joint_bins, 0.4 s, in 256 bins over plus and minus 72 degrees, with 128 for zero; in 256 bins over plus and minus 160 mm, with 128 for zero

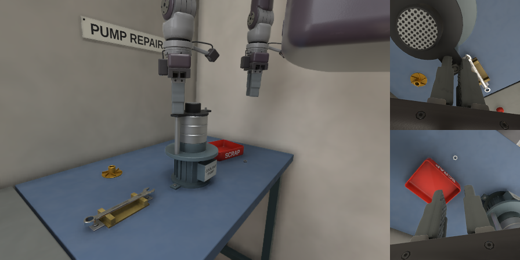R joints 7 36 -2 146 27 1 -74, 311 -221 251, 1 0 -100, -64 77 -1, 26. L joints -19 35 22 109 1 14 63, 386 73 214, 0 -1 -100, -71 70 -1, 11. Torso joints 858. Base. Camera 56 447 276, 58 -79 -23, -80 -60 3

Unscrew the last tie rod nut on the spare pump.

128 128 128 128 128 128 128 71 128 128 128 128 129 128 211 0 128 128 128 128
